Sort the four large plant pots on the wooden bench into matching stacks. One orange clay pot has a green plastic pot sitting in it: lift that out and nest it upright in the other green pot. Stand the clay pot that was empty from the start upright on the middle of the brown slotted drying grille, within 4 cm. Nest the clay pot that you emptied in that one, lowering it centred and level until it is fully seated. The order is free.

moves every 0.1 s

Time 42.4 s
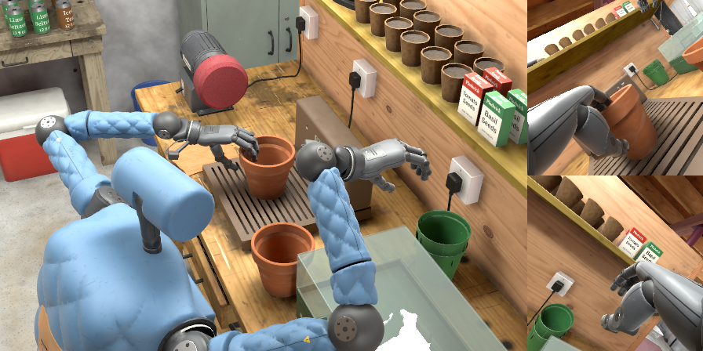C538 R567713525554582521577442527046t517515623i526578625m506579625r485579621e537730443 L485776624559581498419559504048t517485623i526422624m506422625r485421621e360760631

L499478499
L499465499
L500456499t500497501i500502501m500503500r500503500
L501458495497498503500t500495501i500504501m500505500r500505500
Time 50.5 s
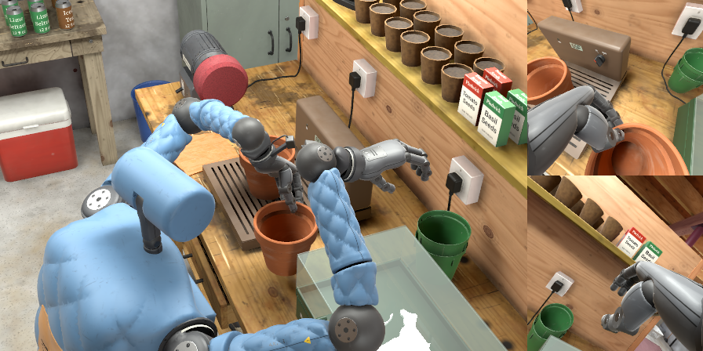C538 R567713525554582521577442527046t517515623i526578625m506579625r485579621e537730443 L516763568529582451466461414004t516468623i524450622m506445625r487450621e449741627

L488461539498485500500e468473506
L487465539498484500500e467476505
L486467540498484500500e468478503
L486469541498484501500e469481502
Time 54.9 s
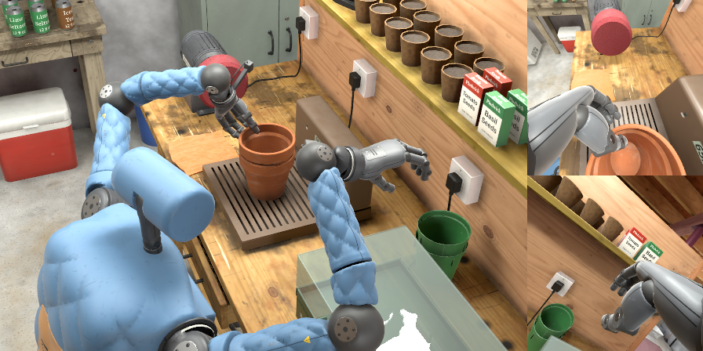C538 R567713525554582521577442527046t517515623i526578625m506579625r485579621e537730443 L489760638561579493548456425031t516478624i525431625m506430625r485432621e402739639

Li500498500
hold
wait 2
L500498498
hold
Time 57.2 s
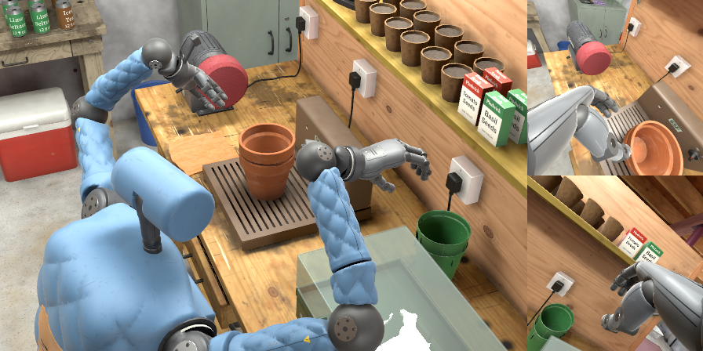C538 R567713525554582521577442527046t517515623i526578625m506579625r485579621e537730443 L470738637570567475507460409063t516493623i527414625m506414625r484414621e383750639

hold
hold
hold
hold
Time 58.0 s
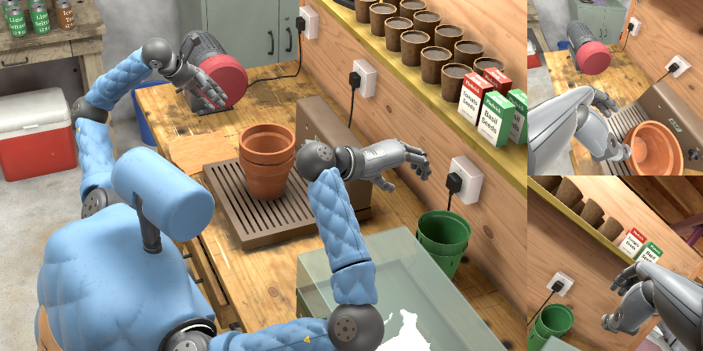C538 R567713525554582521577442527046t517515623i526578625m506579625r485579621e537730443 L470738637569568475507459409063t516493623i527414625m506414625r484414621e383750640

done
